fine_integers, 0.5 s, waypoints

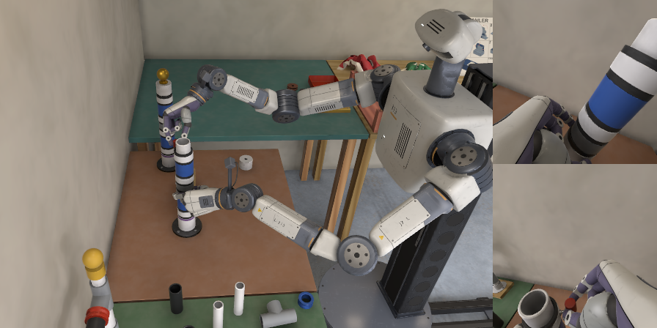R 752 -125 306, 8 67 -74, 99 -11 1, 4, tips 15 34 124, 15 60 126, 7 45 63, -10 43 56, -22 42 51. L 732 -67 160, 28 -84 -47, -95 -32 0, 31, tips 15 -16 124, 15 -79 125, 6 -44 64, -10 -41 57, -22 -41 52. Camera 783 916 1015, -18 -78 -61, -98 19 5
75199,-12480,30640,-19009,-17021,-7442,354,1546,3405,12413,1543,6028,12565,665,4490,6310,-996,4326,5616,-2200,4206,5121,73203,-6689,15998,18475,-13324,11086,3090,1504,-1587,12422,1465,-7917,12513,617,-4437,6405,-1032,-4144,5749,-2156,-4087,5236

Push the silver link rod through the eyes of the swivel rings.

75201,-12466,30603,-19007,-17015,-7423,921,1532,2905,12453,1445,6499,12599,661,4498,6312,-1006,4350,5601,-2165,4209,5129,73188,-6667,15954,18476,-13323,11086,3627,1496,-1140,12436,1451,-8404,12547,618,-4446,6407,-1051,-4167,5722,-2119,-4084,5230
